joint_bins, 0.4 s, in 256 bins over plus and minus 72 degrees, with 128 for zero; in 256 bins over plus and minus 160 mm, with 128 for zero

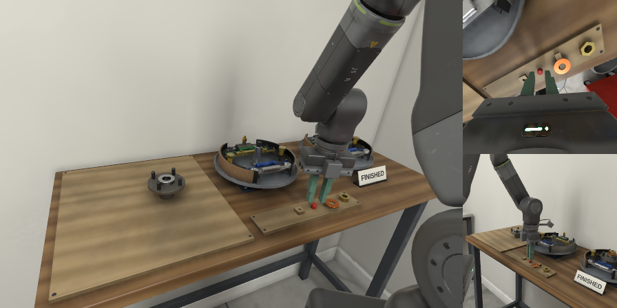R joints -23 37 112 0 32 12, 420 86 34, 0 0 -100, 20 -98 0, 20. Torso joints 495. Base. Camera -142 242 386, 90 9 -43, 15 -99 9

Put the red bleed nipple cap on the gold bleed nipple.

128 132 128 128 124 128 47 128 128 128 128
